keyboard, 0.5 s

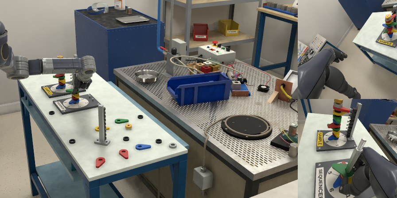R -351 816 1865, -40 91 2, 7 0 100, 22, tips 17 22 107, 17 72 108, 6 45 64, -10 42 57, -22 41 52. L -727 544 1794, 0 100 0, 5 0 -100, 96, tips 15 12 123, 21 -106 124, 4 -106 125, -13 -107 122, -28 -104 102. Base. Camera 886, 1 41 91, 100 -2 0

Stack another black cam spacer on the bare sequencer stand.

R> d49 r15 s25 z7 thumb -1 -2 0 index -1 3 0 middle 0 -1 8 ring 0 -2 4 little 0 -2 5
